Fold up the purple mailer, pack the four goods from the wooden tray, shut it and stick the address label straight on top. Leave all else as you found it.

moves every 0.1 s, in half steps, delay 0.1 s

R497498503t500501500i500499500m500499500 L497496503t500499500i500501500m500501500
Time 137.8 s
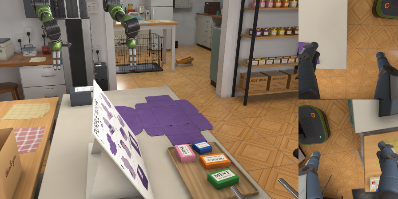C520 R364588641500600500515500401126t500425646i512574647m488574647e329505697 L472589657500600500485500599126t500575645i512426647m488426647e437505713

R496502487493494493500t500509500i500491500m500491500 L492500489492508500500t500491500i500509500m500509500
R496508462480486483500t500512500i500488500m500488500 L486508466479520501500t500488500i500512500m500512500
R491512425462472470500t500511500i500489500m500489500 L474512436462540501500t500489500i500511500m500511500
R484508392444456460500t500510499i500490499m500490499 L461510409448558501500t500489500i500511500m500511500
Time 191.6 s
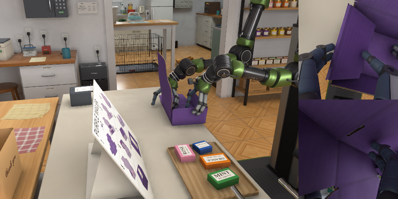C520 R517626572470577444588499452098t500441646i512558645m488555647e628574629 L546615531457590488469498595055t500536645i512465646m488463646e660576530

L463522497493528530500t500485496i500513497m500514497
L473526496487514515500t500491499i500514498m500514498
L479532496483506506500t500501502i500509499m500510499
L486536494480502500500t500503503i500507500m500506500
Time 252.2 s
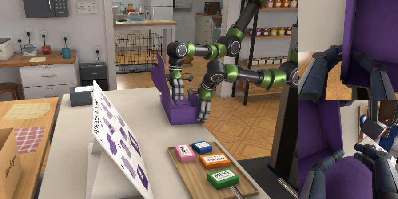C520 R530603528502566425515426435020t500483645i512521646m488519646e604558607 L557625528484598487487512598006t500512643i512489647m488488647e654575529

R506504466t500505500i500496500m500496500
R504504476t500504500i500495500m500495500
Rt500504500m500495500
Rt500505500i500496500m500495500
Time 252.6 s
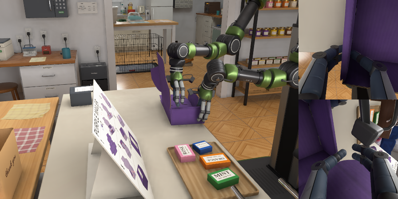C520 R531604523503567426514426434010t500488645i512516646m488514646e602555603 L557625528484598486487512598006t500512643i512489647m488488647e654575529

Ri500495500m500495500
Rt500505500i500495500m500495500
Ri500495500m500495500
Ri500495500m500495500 Lt500494498i500506498m500503499
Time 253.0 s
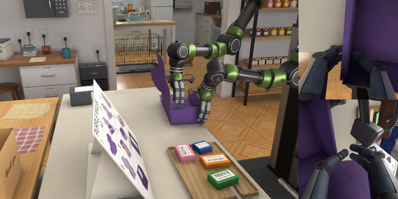C520 R531604523503567426515426434000t500493645i512511647m488509647e602555603 L557625528484598486487512598006t500512643i512489647m488488647e654575529

Ri500495500m500496500 Lt500493497m500504499
Ri500495500 Lt500492497
Rt500506497i500496498m500496498 Li500507498m500504499
Rt500514493i500491495m500489495
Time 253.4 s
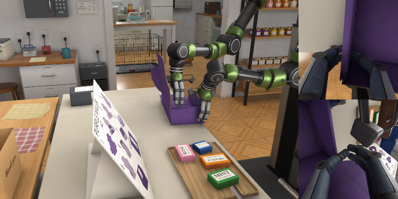C520 R531604523503567426515426434000t500494645i512506647m488505647e602555603 L557625528484598486487512598005t500511643i512489647m488489647e654575529

Rt500523486i500484491m500482490 Li500507497
Rt500516491i500488494m500487493
Rt500508496i500494498m500492497
R503500500t500501500i500499500m500498499
R503508500t500498501i500502501m500501500
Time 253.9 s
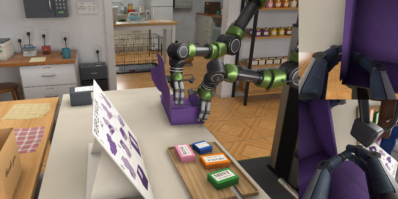C520 R531604523503567426515426434000t500499643i512504645m488503645e602555603 L557625528484598486487512598005t500511643i512489647m488489647e654575529

R501516501
R503522503
R501524504
R501524504 Li500506498
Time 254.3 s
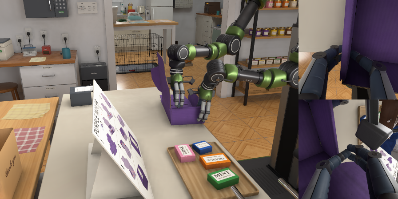C520 R531606523503567426515426434000t500497644i512506646m488505646e602555603 L557625528484598486487512598005t500511643i512489647m488489647e654575529

R501522504
R501518504t500503498i500496498m500495498
Rt500511493i500488494m500487494
Rt500518487i500480489m500480489
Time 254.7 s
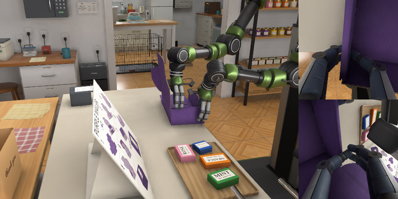C520 R531608523503567426515426434000t500501642i512507646m488506646e602555603 L557625528484598486487512598005t500511643i512489647m488489647e654575529

Rm500480489
Rt500514490i500483491
Rt500512491m500483491
Rt500508494i500488494m500487494
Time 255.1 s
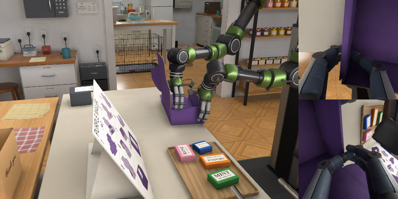C520 R530609523503567426515426434000t500505639i512504644m488503645e602555603 L557625528484598486487512598005t500511643i512489647m488489647e653575529

Rt500503498i500493497m500492497
Rt500501498i500494497m500493497
Rt500510492i500487493m500486492
R503506500t500512490i500485492m500484491
R503498500i500486493m500485492
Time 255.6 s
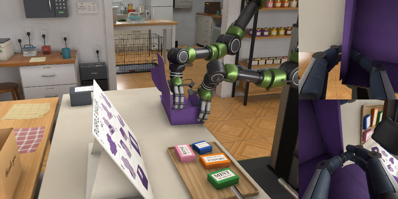C520 R530609523503567426515426434000t500504638i512503644m488503644e602555603 L557625528484598486487512598005t500511643i512489647m488489647e653575529

R503478497t500511491i500487493
R503460497t500508493i500490495m500489494
R503444494t500496499i500501499m500501499
R503444494494498500500t500482505i500513504m500514504
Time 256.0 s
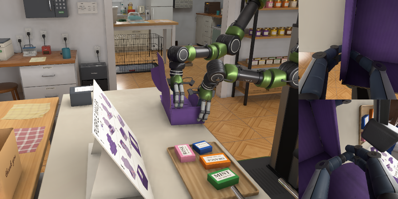C520 R530606523503567426515426434000t500503638i512502643m488501644e602555603 L557625528484598486487512598005t500511643i512489647m488489647e654575529

R506448492482492501500t500469506i500527505m500527505
R509456492470488504500t500476506i500519505m500521505
R510464490467486504500t500479503i500518502m500519502
R509474492472488503500t500482501i500517500m500518500
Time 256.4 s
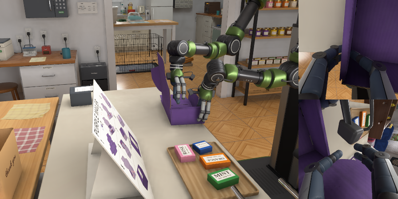C520 R531598521505559420518420442028t500477643i512522648m488522648e602556604 L557625528484598486487512598005t500511643i512489647m488489647e654575529

R506490494t500483501i500517499m500517499
R503504497t500489501i500512499m500512499
R503514500i500505499m500505499
R501514501499500501500
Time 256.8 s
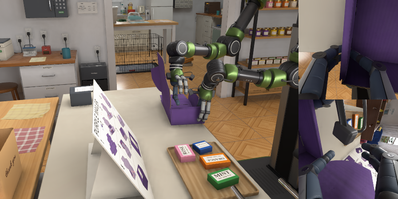C520 R532596520508552415521415451062t500460645i512539647m488539648e603557607 L557625528484598486487512598005t500511643i512489647m488489647e654575529

Rt500501500
Rm500499499
hold
Ri500499500
Rt500501501m500499500
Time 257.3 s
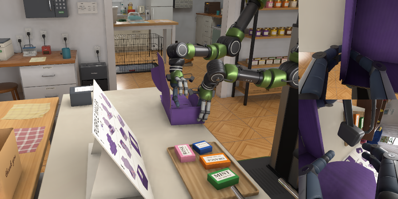C520 R532598520508551415521415451061t500460645i512538647m488538647e603558607 L557625528484598486487512598005t500511643i512489647m488489647e654575529

R503500500
R503506500
R501516501
R503522503
R501524504
R501524504
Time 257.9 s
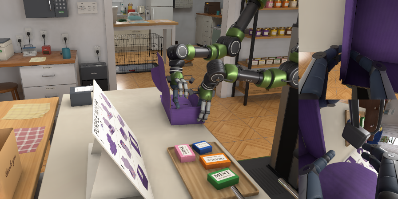C520 R532600520508551415521415451060t500461646i512538647m488538647e604558607 L557625528484598486487512598005t500511643i512489647m488489647e654575529

R501526504
R503524503t500494500
Rt500491501
Rt500487501
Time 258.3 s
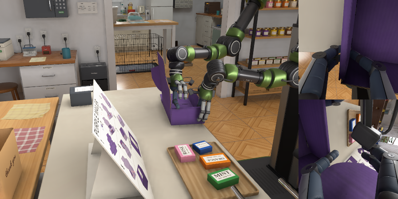C520 R532602520508551415522416451050t500471644i512538647m488538647e603558607 L557625528484598486487512598005t500510643i512489647m488488647e653575529

Rt500484502
Rt500481502
Rt500479502
Rt500477502
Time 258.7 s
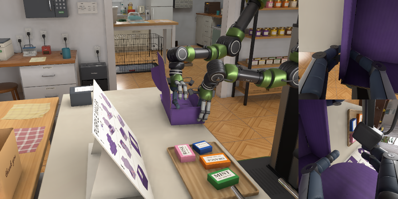C520 R532602520508552415522416451049t500471644i512538647m488538647e603558607 L557625528484598486487512598005t500510643i512489647m488488647e653575529

Rt500476501
Rt500475501
Rt500474500
Rt500473500
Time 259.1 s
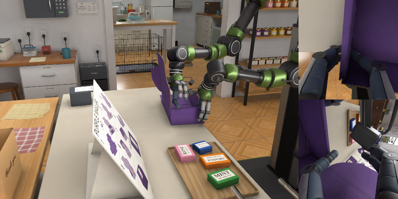C520 R532602520507552415522416451052t500468645i512538647m488538647e603558607 L557625528484598486487512598005t500510643i512489647m488488647e653575529

Rt500472500
Rt500472499
Rt500472499i500499499
R503524503t500465497i500504499m500505500
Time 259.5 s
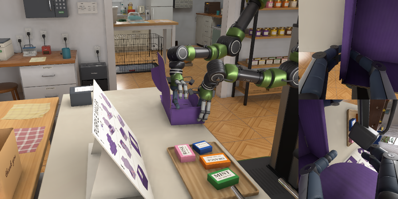C520 R532601520507552415522416451055t500466645i512538647m488538647e603557607 L557625528484598486487512598005t500511643i512489647m488488647e653575529

R503528503t500469498i500499500m500500499
R503532503t500460495i500508500m500508500
R503536503t500465497i500499500m500499500
R503538503t500455493i500508500m500508500
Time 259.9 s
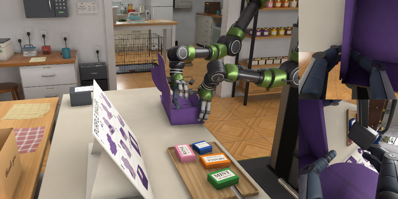C520 R532601520507552415522416451060t500464645i512541647m488541646e603557607 L557625528484598486487512598005t500511643i512489647m488488647e653575529

R501542504t500453492i500508500m500508500 L500500500
Ri500509500
R501544504
hold
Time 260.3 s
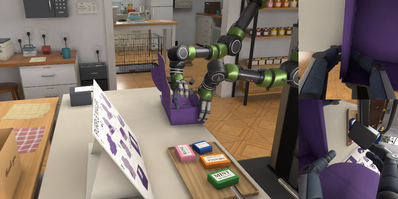C520 R532601520507552415522416450068t500463645i512549647m488549647e603557606 L557624528484598486487512598005t500511643i512489647m488488647e653575529

hold
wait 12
R503542509486498494500
R501540513477498494500
R500538517468498493500
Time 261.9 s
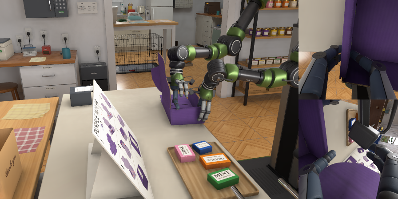C520 R532601520507550414522415452069t500463645i512550647m488550647e603557607 L557624529484598486487512598005t500511643i512488647m488488647e653575529

R500538517463498491500
R501538518463498491500
R500538517465500493500
R501538513475500494500
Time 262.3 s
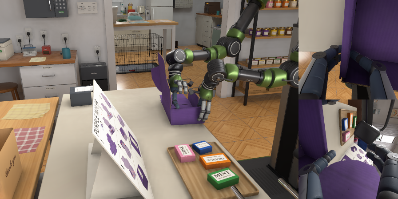C520 R532600522509532406520407470070t500463645i512550647m488550647e604560612 L557624529484598486487512598005t500511643i512488647m488488647e653575529

hold
hold
hold
hold
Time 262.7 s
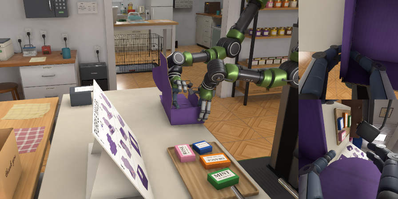C520 R531600523508526404519405476070t500463645i512550647m488550647e605561613 L557624529484598486487512598005t500511643i512488647m488488647e653575529

hold
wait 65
R503536503t500458493i500494500m500494500
R504522501i500496500m500497500
R503506503t500459494i500495500m500495500
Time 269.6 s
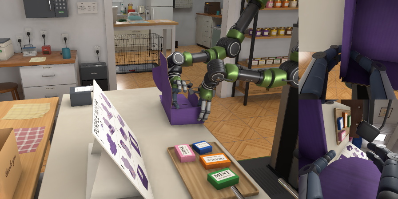C520 R531600523508526404519405476069t500463645i512549647m488549647e605561613 L557624529484598486487512598005t500511643i512488647m488488647e653575529

R503490503
R501480513504500501500t500463493i500498500 Lt500495498i500506498m500503499
R503474545521500510500t500468493 L500498500t500498500i500502500m500501500
R505472588541500519500t500487497i500497500m500497500 L500496500t500501500i500499500m500499500
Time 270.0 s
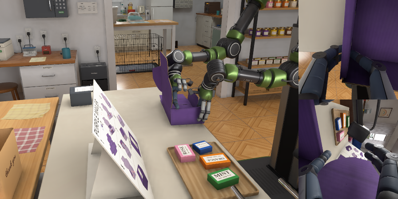C520 R531596523509527404519405475082t500445646i512545647m488545647e606562614 L557625528484598487487511598005t500511643i512489647m488488647e653575529

R509478629549494527500t500501500i500498500m500498500 L503494500t500502500i500497500m500499500
R510484658548490534500t500518502i500492500m500492500 L503492500t500499499i500498500m500502499
R510490675544484538500t500528502i500486499m500486499 L503490500t500499499i500498500m500502499
R512498680541480541500t500528499i500484498m500483498 L501490501t500505500i500492500m500495499
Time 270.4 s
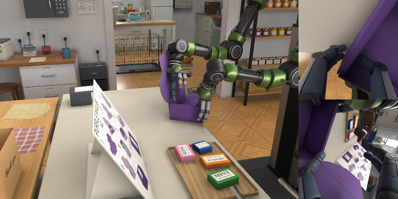C520 R532594540506549413531416455083t500442645i512542647m488542647e611566619 L557624528484598487487512599011t500514644i512488647m488485648e653575529

R507508681539476543500t500530495i500479496m500479496 Lt500518502i500484500m500485499
R503514682536476545500t500524493i500483496m500483496 L500498500500502503500t500531501i500477500m500477499
R499522681535474547500t500493502i500508502m500509502 L484502501498516518500t500537499i500477499m500477499
R493530675532470550500t500485504i500511503m500512503 L466502503496530535500t500532497i500484499
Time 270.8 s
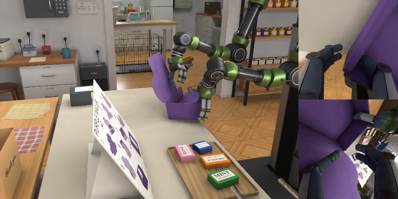C520 R533595569501567426555438444025t500479642i512521643m488521643e620572628 L557622529484598486487512598036t500528645i512475647m488475647e653575529

R482542655532464550500t500478505i500514503m500515503 L453502504494542551500t500522497
R467556628535460550500t500492501 L446502502493546555500t500500501m500497500
R446572593538454550500t500499500 L445504504494544554500t500487502i500499500
R429584562538450547500i500502500m500501500 L442506504494540548500t500484503
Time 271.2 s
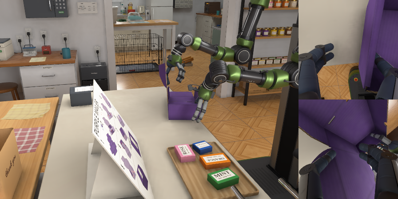C520 R530601596494579439579466448054t500462646i512533646m488533646e630575635 L549623529460591489504513599082t500559643i512459646m488459646e657575529

R424582519531460537500 L443512505496528535500
R432568483521474524500 L449516505t500494501
R461544446510486513500 L465526504499508510500t500496500
R489522429 L483534503
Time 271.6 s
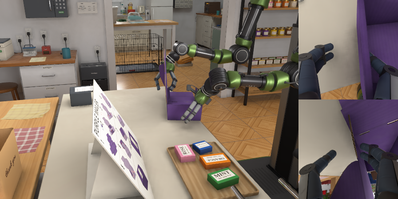C520 R518615603489587452593493465053t500464646i512534646m488534646e626574635 L539624530440580496518518597068t500543645i512459646m488459647e655575528

R506508441 L496528501t500499500
R506502463 Lt500502501
hold
Lt500504501
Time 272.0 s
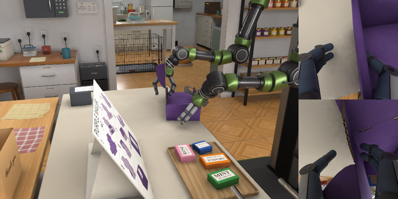C520 R518617594488587453595496468053t500464646i512534646m488534646e625573633 L537626531438578498520518596063t500538644i512459646m488459647e653574528

R499500496 Lt500506502
Rt500501499
Lt500507502
R496500496501498501500 Lt500508502
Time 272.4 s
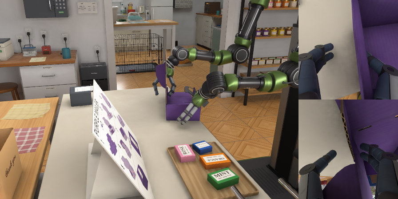C520 R517617593488587453595495468053t500464645i512534646m488534646e624573633 L537626531438578499520517597062t500538645i512459646m488459647e653574528

R487500493501492501500 Lt500509502
R475500489501488501500
R468500484501484499500 Lt500510501
R463500483501480499500 Lt500510501
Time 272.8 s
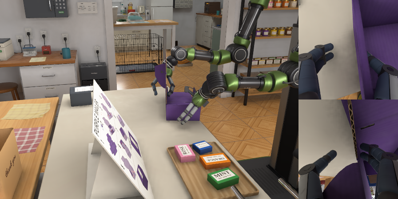C520 R515617592489587452596496472052t500465645i512534646m488535646e622573632 L537626531438578499520517597063t500539645i512459646m488459647e653574528

R462500481501478499500t500500501 Lt500511501
R462500481500480500500
R468500481501482501500 Lt500512501
R472500483501486501500m500496500 Lt500513501
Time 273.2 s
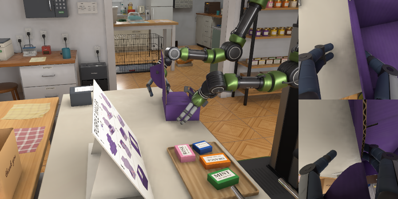C520 R509617589496587451598495483054t500465646i512534646m488537647e614569631 L536626531438578498519518597063t500538645i512459646m488459647e653574528

R479500487500488500500 Lt500514501
R490500493m500495500 Lt500515501
R504498499500496500500m500494500
R517500506m500493500 Lt500516500
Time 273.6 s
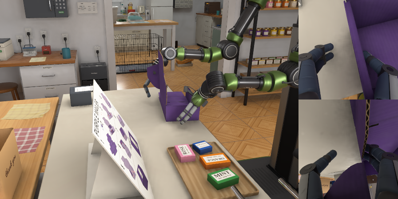C520 R506617587499587451599496489054t500465646i512535646m488538647e609567630 L536625531437578497518518597063t500539645i512459646m488459647e653574528

R525500511t500499500 Lt500517500
R525502511m500494499
R517500509m500500499 Lt500518500
Rm500502500
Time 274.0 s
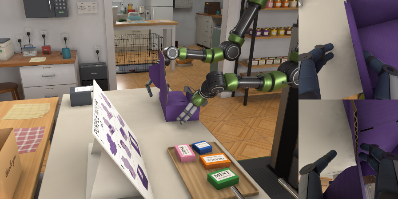C520 R510617589499587451599496490052t500464646i512535646m488531646e612569631 L536625530437578497518518597064t500539645i512459646m488459647e653575528

Rm500504500 Lt500519500
hold
Rt500500499 Lt500519500
Lt500520500
hold
R500502497 Lt500521499
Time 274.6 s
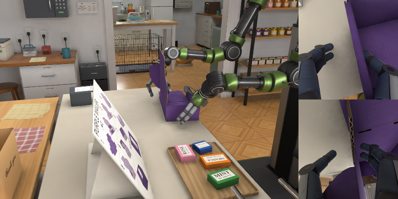C520 R511617589499587451599496490054t500464645i512535646m488535646e613569631 L536625530437578497518518597064t500540646i512459646m488459647e653575528

Rt500501500
Lt500521499
Lt500521499
Rt500500501 Lt500522499
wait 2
R510504513 Lt500523499
R520508528500504500500
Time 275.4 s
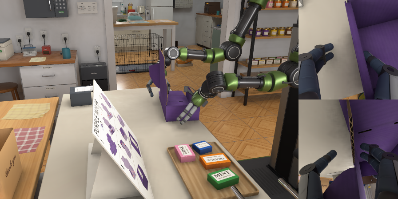C520 R511618589499587451599496490053t500464646i512535646m488535646e613569631 L536625530437578497518518597065t500541646i512459646m488459647e653575528

R524508544500516500500
R522504554500528500500
R515500561501540499500 Lt500523498
R511498559501544499500 L507524501t500525498i500498500m500498500
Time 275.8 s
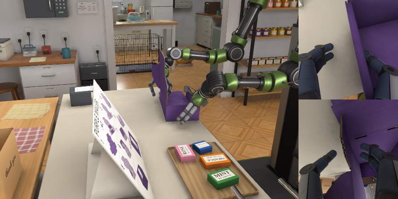C520 R514618595495587451598496483053t500464646i512535646m488535646e619571633 L536625530437578497518518597065t500541646i512459646m488459647e653575528

R508498542503534500500 L504506501500502497500t500526497
R504498524 L499488504500502500500t500524498
L490484521500506500500t500518498
R500498503500502500500 L481486541497510500500t500507499
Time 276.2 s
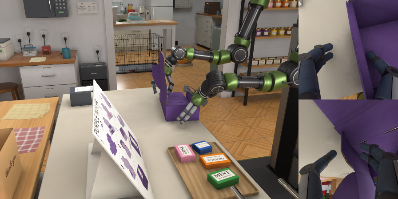C520 R515618603486588454593496464053t500464646i512535646m488535646e624574635 L536625530438578497518518597084t500558645i512458646m488457647e653575528

L480496551497510500500t500488501
L486508548497510497500t500481502
L490524532t500481501
L496532516t500488501
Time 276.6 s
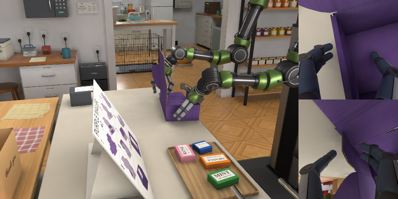C520 R515618603486588454593496463053t500464646i512535646m488535646e625574635 L532625538438579500523519595079t500553645i512458646m488457647e649573529

L500530506t500494500
Lt500496501
Lt500497501
hold
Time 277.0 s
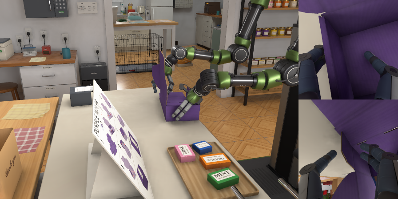C520 R515618603486588454593496463053t500464646i512535646m488535646e624573635 L532626540438578502525517595071t500545644i512458646m488457647e648573529

Lt500498502
hold
R517498500 Lt500498502
R549498502500502500500
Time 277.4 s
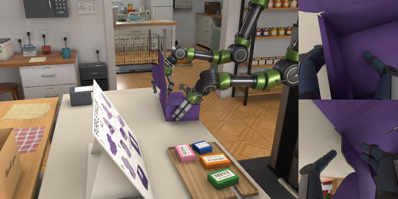C520 R515618603486588454593496463053t500464646i512535646m488535646e624573635 L532626540438579504525515595070t500544645i512458646m488457647e647573529

R576498495500506500500
R589498479497512500500 Lt500498502
R584498457497520500500
R570500437494526500500
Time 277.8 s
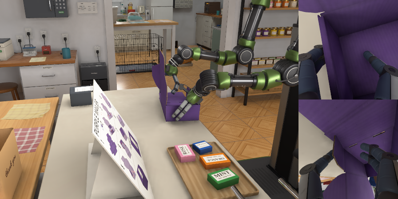C520 R525618602484587454592496460054t500464646i512535646m488535646e634576636 L532626540439579504526515595070t500544645i512458646m488457647e647573529

R550502420494530500500
R530502408494534500500t500502499
R505500402494536500500 Lt500499501
R482500402494540500500
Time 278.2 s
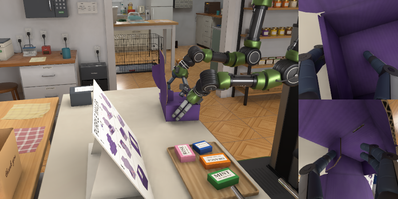C520 R534617591476586455584495446054t500463646i512535646m488535646e643577636 L532626540438579504525515595069t500544646i512458646m488457647e647573529

R462500414493538501500
R450500429493532501500t500502500
R452500452496524501500
Rt500501500
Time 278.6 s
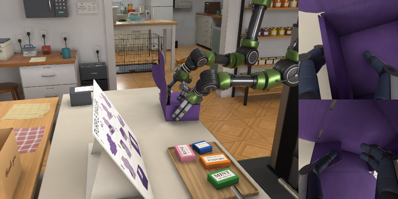C520 R530617577466584458571493430053t500465645i512535646m488535646e636576630 L532626540438579504525515595070t500544646i512458646m488457647e647573529

hold
R493500496
Rt500499500
hold
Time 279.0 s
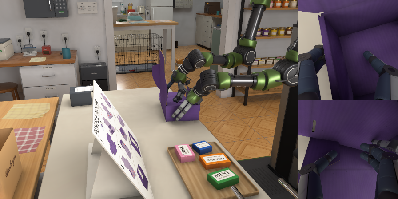C520 R526617573464584459566493426052t500466645i512535646m488535646e632575627 L532626540439579504526515596070t500544646i512458646m488457647e647573529

hold
Lt500499500
R517492514500494500500t500499500
R551476540501482501500
